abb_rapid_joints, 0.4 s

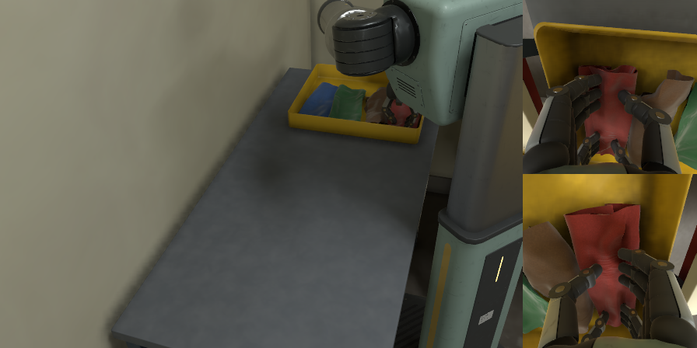R joints 89 39 -125 94 -58 -3 -77, 497 -278 36, -4 -4 -100, -75 -66 6, 23, tips 0 -21 145, 23 20 146, 0 20 146, -23 20 146. L joints 77 -20 -113 63 -66 0 37, 412 -184 33, -5 -4 -100, 74 67 -6, 23, tips 0 21 145, 23 -20 147, 0 -20 147, -23 -21 147. Torso joints 817. Base. Camera -732 843 998, 72 -33 -61, -47 -88 -7
T_ROB_R: MoveAbsJ [89.4,39.4,-124.8,94.2,-58.3,-2.5,-77.4], vmax, fine, tool0;
T_ROB_R: g_MoveTo 23.1;
T_ROB_R: Set_thumb [0.0,-20.6,144.5];
T_ROB_R: Set_index [23.0,20.3,146.3];
T_ROB_R: Set_middle [0.0,20.2,146.4];
T_ROB_R: Set_ring [-23.0,19.8,146.5];
T_ROB_L: MoveAbsJ [77.4,-20.1,-112.9,63.5,-65.9,0.2,37.3], vmax, fine, tool0;
T_ROB_L: g_MoveTo 23.3;
T_ROB_L: Set_thumb [0.0,21.2,144.6];
T_ROB_L: Set_index [23.0,-20.4,146.7];
T_ROB_L: Set_middle [0.0,-19.8,146.7];
T_ROB_L: Set_ring [-23.0,-20.5,146.8];
Set_torso [816.7];
Set_base [0.0,0.0,0.0];

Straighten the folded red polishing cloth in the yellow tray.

T_ROB_R: MoveAbsJ [87.8,38.8,-124.8,93.9,-57.2,-3.6,-77.0], vmax, fine, tool0;
T_ROB_R: g_MoveTo 24.8;
T_ROB_R: Set_thumb [0.0,-21.8,144.9];
T_ROB_R: Set_index [23.0,20.7,146.4];
T_ROB_R: Set_middle [0.0,20.8,146.5];
T_ROB_R: Set_ring [-23.0,20.4,146.7];
T_ROB_L: MoveAbsJ [76.2,-19.1,-113.6,64.9,-65.1,-1.2,37.7], vmax, fine, tool0;
T_ROB_L: g_MoveTo 24.6;
T_ROB_L: Set_thumb [0.0,22.0,145.1];
T_ROB_L: Set_index [23.0,-20.3,147.1];
T_ROB_L: Set_middle [0.0,-19.9,146.3];
T_ROB_L: Set_ring [-23.0,-20.4,147.1];
Set_base [-0.1,-0.1,0.0];
